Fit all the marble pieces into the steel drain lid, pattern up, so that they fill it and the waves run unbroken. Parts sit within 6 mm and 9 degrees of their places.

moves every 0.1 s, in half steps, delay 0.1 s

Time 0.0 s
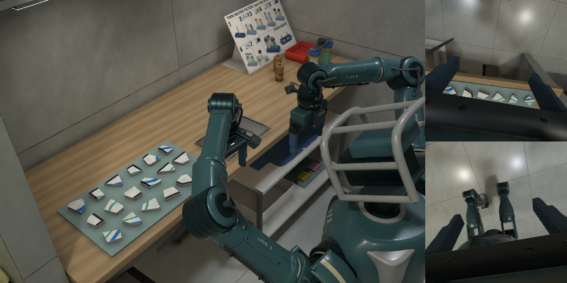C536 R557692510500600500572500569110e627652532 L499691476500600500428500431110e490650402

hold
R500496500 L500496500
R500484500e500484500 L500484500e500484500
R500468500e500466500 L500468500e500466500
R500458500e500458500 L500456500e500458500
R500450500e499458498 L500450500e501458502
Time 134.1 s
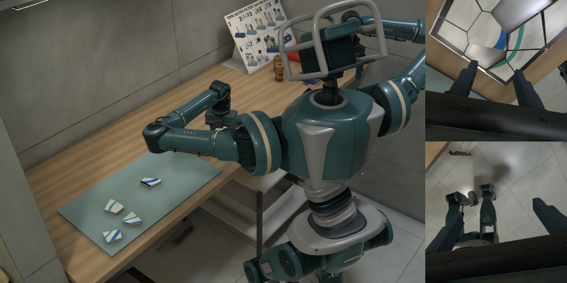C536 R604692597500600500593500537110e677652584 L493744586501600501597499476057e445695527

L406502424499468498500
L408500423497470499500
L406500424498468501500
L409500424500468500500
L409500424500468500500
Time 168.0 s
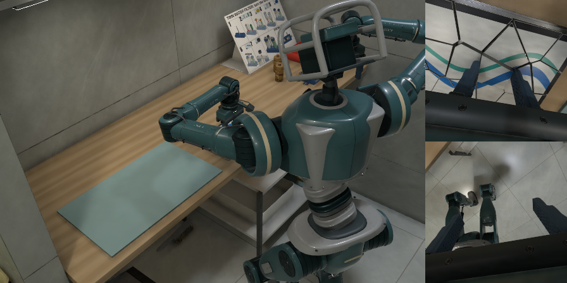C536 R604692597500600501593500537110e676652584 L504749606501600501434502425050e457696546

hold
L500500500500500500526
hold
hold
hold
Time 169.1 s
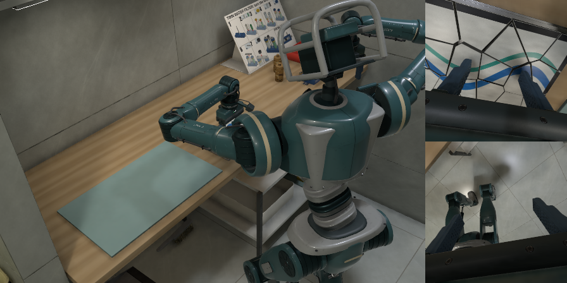C536 R604692597500600501593500537110e676652584 L504748606501600501434502425076e457696546

L482482483
L460476465
L444468451
L437462443
L436460441
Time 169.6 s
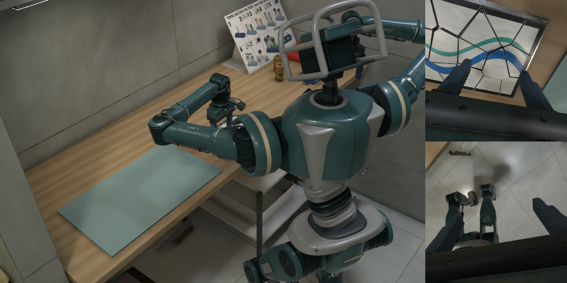C536 R604692597500600501593500537110e676652584 L494741597501600502434502425076e450693537

L434462440497500499500
L434462440
L435462442
L435462442
L436462441
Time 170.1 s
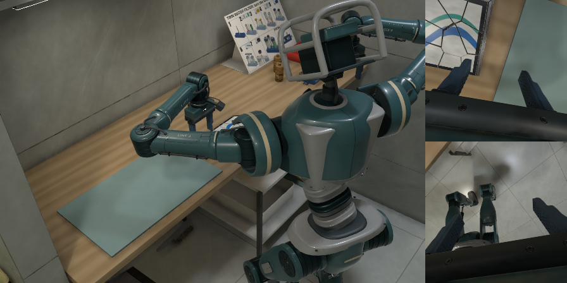C536 R604692597500600500593500537110e677652584 L476730581501600501434502425076e440687517

L441464446
L456474460
L473484476
L487494489
hold
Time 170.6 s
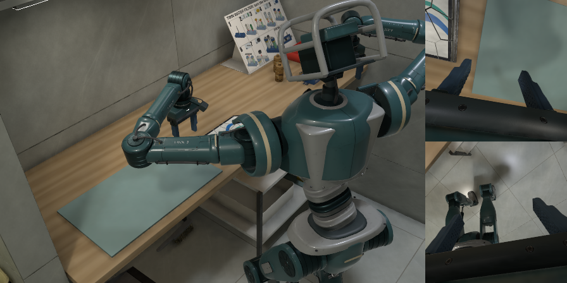C536 R604692597500600500593500537110e676652584 L464723570501600501434502425076e437684500

hold
hold
hold
hold
hold
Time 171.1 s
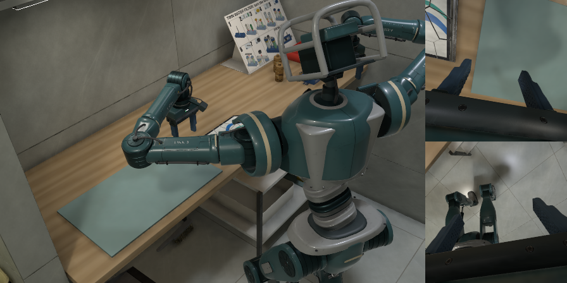C536 R604692597500600501593500537110e676652584 L463723570501600501434501425076e437684500

hold
hold
hold
hold
hold
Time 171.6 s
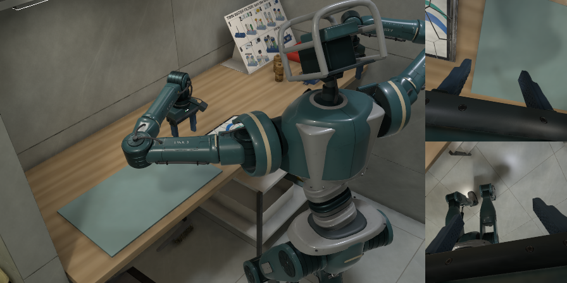C536 R604692597500600501593500537110e676652584 L463723570501600501434501425076e437684500

done
